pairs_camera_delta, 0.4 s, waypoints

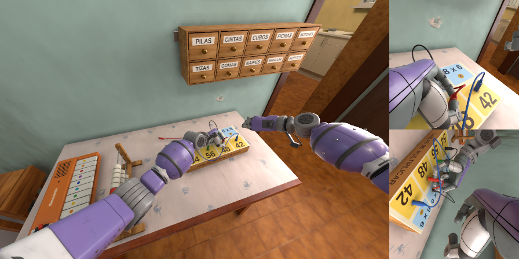R 273 -29 638, -5 -18 98, -100 4 -5, 11, tips 17 28 107, 18 66 108, 6 43 74, -10 40 66. L 155 69 681, 72 54 44, -6 68 -73, 0, tips 18 -35 107, 19 -56 110, 6 -45 63, -10 -44 55. Base. Camera 594, 0 -72 -69

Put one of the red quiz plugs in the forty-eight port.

R: position x=+0 y=+0 z=+0 grip=+1 thumb thumb_x=+0 thumb_y=-1 thumb_z=+0 index index_x=+0 index_y=+0 index_z=+0 middle middle_x=+0 middle_y=+0 middle_z=+0 ring ring_x=+0 ring_y=+0 ring_z=+0 | L: position x=-1 y=+0 z=-2 rotation rx=+1.5 ry=-4.7 rz=+4.9 grip=+6 thumb thumb_x=+0 thumb_y=+5 thumb_z=+0 index index_x=+0 index_y=-8 index_z=-2 middle middle_x=+0 middle_y=+1 middle_z=+9 ring ring_x=+0 ring_y=+2 ring_z=+9 | base forward=+0 left=+0 turn_left=+0.0
